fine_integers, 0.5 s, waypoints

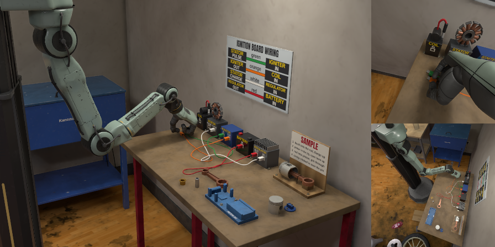R 551 304 11, -19 34 -92, 98 15 -14, 3, tips 22 40 129, 25 71 131, 8 53 90, -13 48 80. Base. Camera 217 -1505 734, 18 92 -35, 98 -19 0
55056,30402,1062,-18275,-20719,-1837,262,2221,3997,12894,2456,7085,13093,828,5253,8986,-1340,4826,7964,0,0,0

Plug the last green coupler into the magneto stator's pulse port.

52757,30094,695,-18275,-20753,-1898,0,2282,4491,12743,2477,6736,12920,833,5244,8739,-1340,4829,7767,41,0,7
